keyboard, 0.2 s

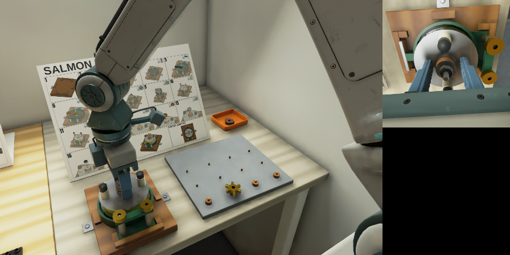R -146 403 413, 0 100 -1, 50 -1 -87, 44. Base. Camera 1268, 0 53 85, 100 1 0

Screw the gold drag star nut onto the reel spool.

> r19
